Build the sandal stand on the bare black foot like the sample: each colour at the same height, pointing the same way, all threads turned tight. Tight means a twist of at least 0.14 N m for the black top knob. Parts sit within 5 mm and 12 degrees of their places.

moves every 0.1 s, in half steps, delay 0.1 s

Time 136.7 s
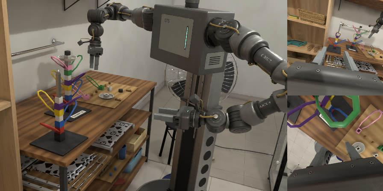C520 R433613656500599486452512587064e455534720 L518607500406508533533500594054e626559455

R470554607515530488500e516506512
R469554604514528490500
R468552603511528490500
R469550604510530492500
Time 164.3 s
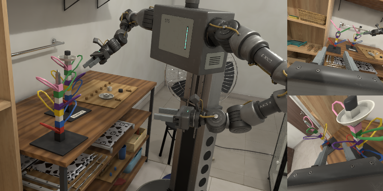C520 R429602628443542429433526570046e477546732 L519607500406508533533500594054e627559455

R505536581502522504500e446464477
R511542595504526500500e447480476
R515548607506530494500e455494478
R518550606508532484500e469496485
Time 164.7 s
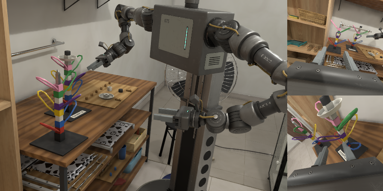C520 R430611646432543440445524580046e469537729 L518607499406508533533500594054e627560455

R517550596511534479500e482492491 Le501498498
R517548589512532474500e490488494 Le498500499
R519548581512532474500e492490495
R520548579512532474500e490494494 Le498498499
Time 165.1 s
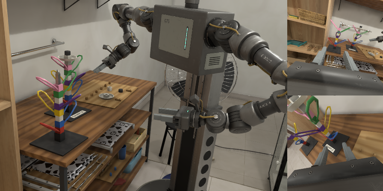C520 R434620665429557460467524591046e465535727 L518607500406508533533500594054e626560455

R523550579512532477500e488504490
R525554580511534479500e479520489
R526554583511538483500e480532487
R527556584511538486500e481544488
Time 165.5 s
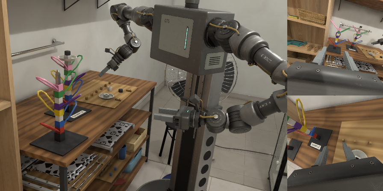C520 R439631682432571481493520598046e462535725 L518607500406508533533500594054e626559455

R531556586510538488491
R532556587510540488500
R532554587509540489500
R536552589509540489500
